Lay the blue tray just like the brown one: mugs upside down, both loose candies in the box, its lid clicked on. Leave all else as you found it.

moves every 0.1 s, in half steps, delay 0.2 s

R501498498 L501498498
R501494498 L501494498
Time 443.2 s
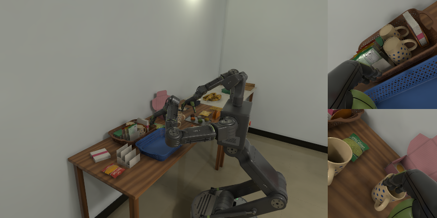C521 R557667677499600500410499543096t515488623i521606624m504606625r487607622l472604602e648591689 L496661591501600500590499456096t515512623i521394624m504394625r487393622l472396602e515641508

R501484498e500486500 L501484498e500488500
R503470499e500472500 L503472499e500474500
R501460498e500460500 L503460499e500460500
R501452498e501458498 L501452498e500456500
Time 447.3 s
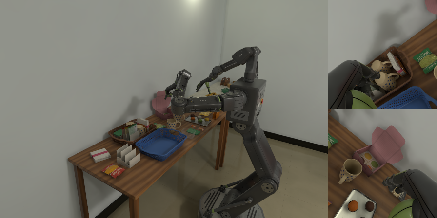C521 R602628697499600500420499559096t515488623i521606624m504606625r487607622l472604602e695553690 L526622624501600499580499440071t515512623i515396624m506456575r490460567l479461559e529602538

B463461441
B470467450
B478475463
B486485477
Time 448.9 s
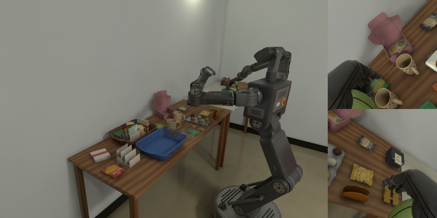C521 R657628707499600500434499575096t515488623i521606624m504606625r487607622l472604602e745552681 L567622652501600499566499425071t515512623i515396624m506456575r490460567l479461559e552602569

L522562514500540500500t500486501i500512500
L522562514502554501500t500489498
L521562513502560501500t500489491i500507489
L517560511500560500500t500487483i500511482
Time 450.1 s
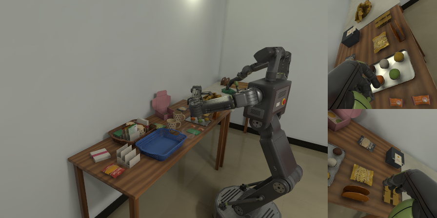C521 R657628707499600500434499575096t515488623i521606624m504606625r487607622l472604602e745552681 L579662661501600499455500411024t516481607i516427607m506456574r490460566l479461559e555622567

L515552511502562501500i500499501m500500501r500500501l500500501
L513550510502562501500i500502500r500500499l500500499e522512557
L513550510502562501500t501500500i500499501r500501500l500501500
L510548506502558501500
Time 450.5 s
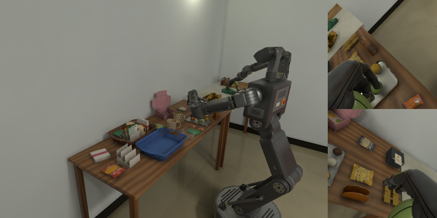C521 R657628707499600500434499575096t515488623i521606624m504606625r487607622l472604602e745552681 L582674664501600500420500440022t516479606i517428607m506456574r490460566l479461559e560627577

L509546504502548501500r500500501l500500501
L506540502501532503500
L504524500499516502500
L501506498
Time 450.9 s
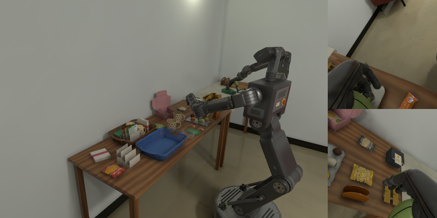C521 R657628708499600500434499575096t515488623i521606624m504606625r487607622l472604602e745552681 L584684666500600500404500471022t517479606i517427608m506456574r490460566l478461560e566629588

L499498497
L499498497502500501500
hold
L502502496500498500500
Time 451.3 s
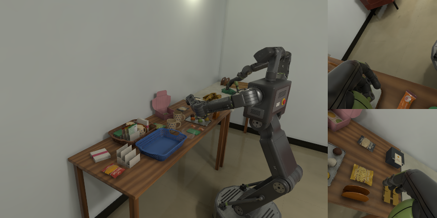C521 R657628707499600500434499575096t515488623i521606624m504606625r487607622l472604602e745552681 L585685666500600500404500473022t517479606i517427608m506456574r490460567l478461560e566629589

L508524492500488500500
L513550490500480500500
L512564492500482500500
L507566494500490500500
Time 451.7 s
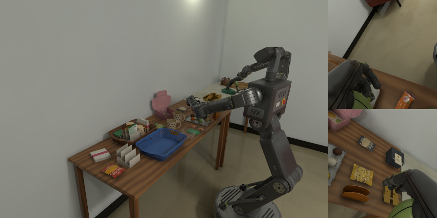C521 R657628708499600500434499575096t515488623i521606624m504606625r487607622l472604602e745552681 L586689665500600500405500467022t517479606i517427608m506456574r490460567l478461560e566631588

L503564497
L501554498502498501500
L501540498
L501526498
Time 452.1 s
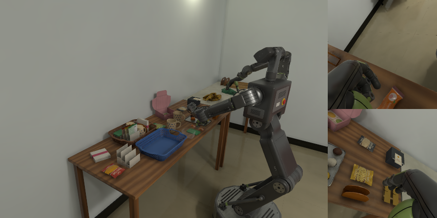C521 R657628707499600500434499575096t515488623i521606624m504606625r487607622l472604602e745552681 L587705664500600500408500461022t517479606i517427608m506456574r490460567l478461560e571639586

L501512498
hold
L499498497
hold
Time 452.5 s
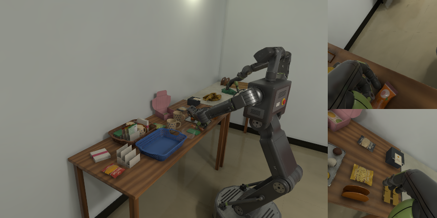C521 R657628707499600500434499575096t515488623i521606624m504606625r487607622l472604602e745552681 L587709665500600500408500461022t517479606i517427608m506456574r490460567l478461560e572640587

hold
hold
L500496496
Le496492500
L500496496
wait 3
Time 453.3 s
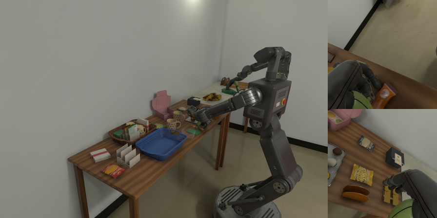C521 R657628707499600500434499575096t515488623i521606624m504606625r487607622l472604602e745552681 L587708664500600500408500461022t517479606i517427608m506456574r490460567l478461560e571639587

L501502498
L501504498
L501504498
hold
hold
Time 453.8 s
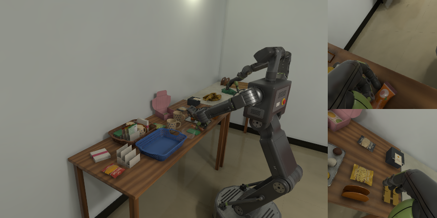C521 R657628707499600500434499575096t515488623i521606624m504606625r487607622l472604602e745552681 L587709664500600500408500461022t517479606i517427608m506456574r490460567l478461560e572640587

hold
L500498496501500498500
L500496496t500495500i500505500
hold
Li500505500
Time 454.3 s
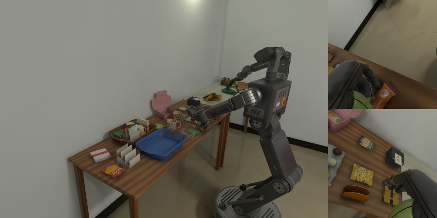C521 R657628707499600500434499575096t515488623i521606624m504606625r487607622l472604602e745552681 L587709664500600500408500461022t517479606i517427608m506456574r490460567l478461560e572640587

Li501505500
Li501505500
Lt501498500i501505500
Lt501497500i501505500
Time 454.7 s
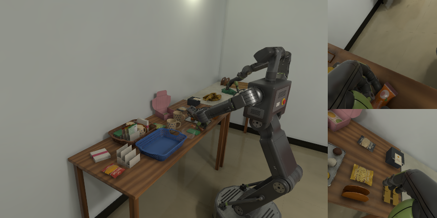C521 R657628707499600500434499575096t515488623i521606624m504606625r487607622l472604602e745552681 L587709664500600500408500461013t517474606i518434608m506456574r490460567l478461560e572640587

Lt500500499i500501499r500500499
Lt500497499i500504498m500500498r500500498l501500498
Lt500496499i500504498m500500497r500500497
Lt500496501i500504501m500500501r500500501l501500500
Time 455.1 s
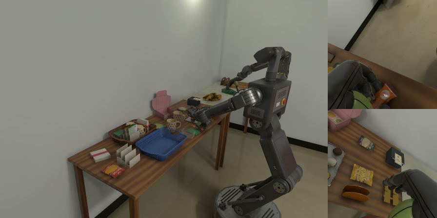C521 R657628707499600500434499575096t515488623i521606624m504606625r487607622l472604602e745552681 L587709664500600500408500461010t517472606i518438608m506456574r490460566l478461560e572640587

Lt500496501i500503501r500500501l500500501
Lt501500500i500499500m500500502
Lt500498498i500502498m500500499r500499498l500500499
Lt501498498i501503498m500500497r500500497l501500497
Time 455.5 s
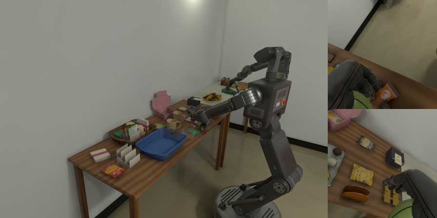C521 R657628707499600500434499575096t515488623i521606624m504606625r487607622l472604602e745552681 L587709664500600500408500461005t517469607i518441608m506456574r490460566l479461559e571640587

Lt500496499i501504499m500500497
Lm500500497r500500497l501500497
Li500504499m500500497r500500497
Lm500500497l500500498
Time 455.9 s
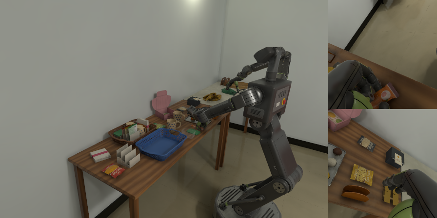C521 R657628707499600500434499575096t515488623i521606624m504606625r487607622l472604602e745552681 L587709664500600500408500461004t518468606i519441607m506456571r490460563l479461557e571640587

L499498497m500500497r500500497l500500498
L499492497m500500497l500499498
L499486497
L501480498t500497498m500499498r499499499l500499499
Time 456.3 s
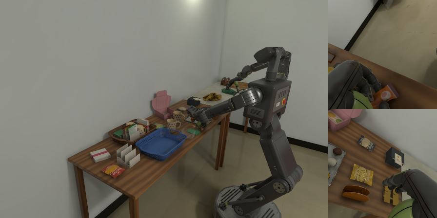C521 R657628707499600500434499575096t515488623i521606624m504606625r487607622l472604602e745552681 L587708664500600500408500461003t518467607i518442607m506456567r490460559l479461554e571639587

L501474498
L501454498
L498436495502500501500m500500499r500499499l500499499
L482424482511492505500
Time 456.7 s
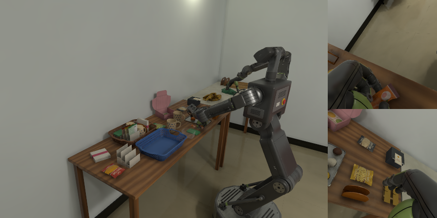C521 R657628707499600500434499575096t515488623i521606624m504606625r487607622l472604602e745552681 L587702664500600500408500461003t518467607i518442607m506455565r490459558l478460553e569637585

L465420468522484509500
L447426456531478513500e452476391
L435438447537476515500e462476378
L429450442539476516500
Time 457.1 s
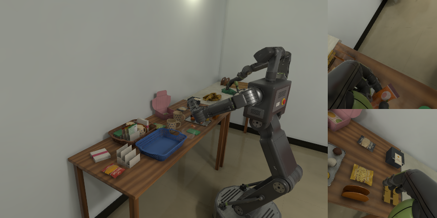C521 R657628708499600500434499575096t515488623i521606624m504606625r487607622l472604602e745552681 L582688661495599511411500454003t518467607i518442607m506455564r490459558l478459552e563634575

L429460442537478515500
L425470441536476517500
L424476443538476518500
L427484446541476517500
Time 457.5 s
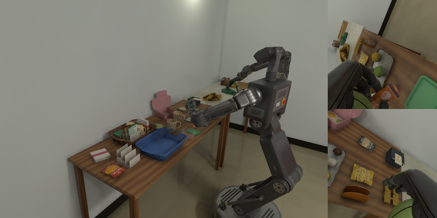C521 R657628707499600500434499575096t515488623i521606624m504606625r487607622l472604602e745552681 L563677648476589538422506437003t518467607i518442607m506455564r490459558l478459552e557628542

L434494451541474517500
L449506461533478514500
L469514476522486509500
L483512489511492505500
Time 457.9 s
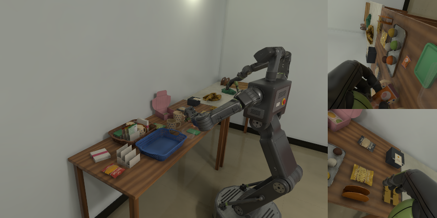C521 R657628707499600500434499575096t515488623i521606624m504606625r487607622l472604602e745552682 L548675639458572555433517428003t518467607i518442607m506455564r490459558l478459552e561625524

hold
hold
hold
L503498499
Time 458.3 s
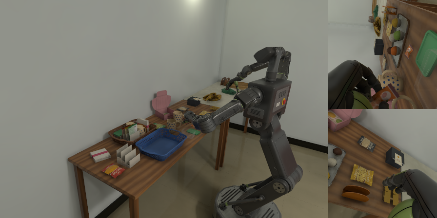C521 R657628707499600500434499575096t515488623i521606624m504606625r487607622l472604602e745552682 L545677638455569557435519426003t518467607i518442607m506455564r490459558l478459552e562626522

hold
L504500500
hold
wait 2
L513518495
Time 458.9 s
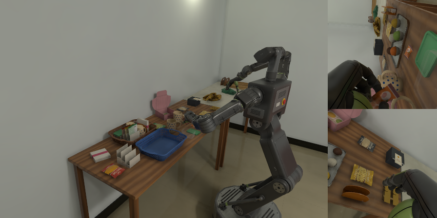C521 R657628707499600500434499575096t515488623i521606624m504606625r487607622l472604602e745552682 L546677638455569557435519426003t518467607i518442607m506455564r490459558l478459552e562626522

L519540491
L516552492e510524502
L506552496
L500544500
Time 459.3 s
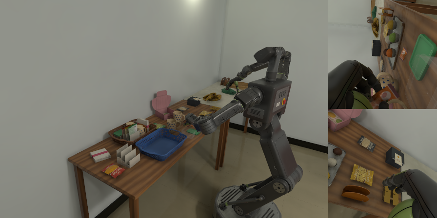C521 R657628707499600500434499575096t515488623i521606624m504606625r487607622l472604602e745552681 L548684636455569557435519426003t518467607i518442607m506455564r490459558l478459552e564629522

L500530500
L501514498
hold
hold
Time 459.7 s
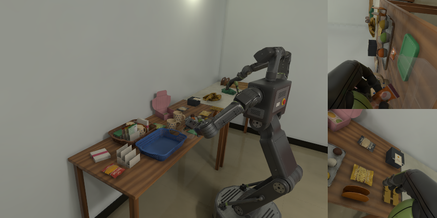C521 R657628707499600500434499575096t515488623i521606624m504606625r487607622l472604602e745552681 L549692636455569557435519426003t518467607i518442607m506455564r490459558l478459552e566635523

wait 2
Lt500498499i501502499r500499500
Lt500499500i500501500
Lt500501500i500499500r500501500
Lt500504501i499497500r500501500
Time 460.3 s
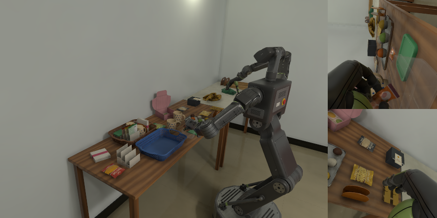C521 R657628707499600500434499575096t515488623i521606624m504606625r487607622l472604602e745552681 L548692636455569557435519426003t518467607i519442607m506455564r490458558l478459552e566635523

Lt500506501i499495500
Lt499512499i499487499m500501504r500500503l500501503
Lt499508499i499489500m500500506r500500504
Lt499504499i499493500m500500506r500501503
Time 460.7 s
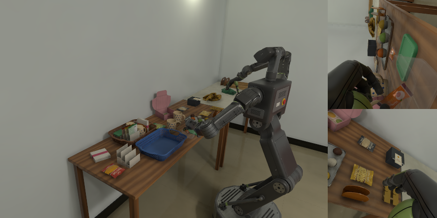C521 R657628707499600500434499575096t515488623i521606624m504606625r487607622l472604602e745552681 L548692636455569557435519426013t517474608i518436608m506456565r490459558l478459553e566635523

Lm500500506r500500502l500500502
Lr500500502
Lm500501503r500500502l500500502
Lr500500502
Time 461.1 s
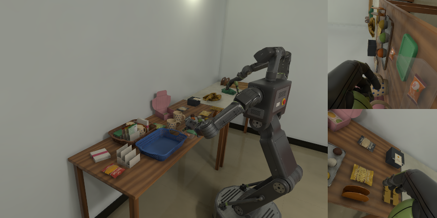C521 R657628707499600500434499575096t515488623i521606624m504606625r487607622l472604602e745552681 L548692636455569557435519426020t516478607i517429608m506456573r490459562l478460556e566635523

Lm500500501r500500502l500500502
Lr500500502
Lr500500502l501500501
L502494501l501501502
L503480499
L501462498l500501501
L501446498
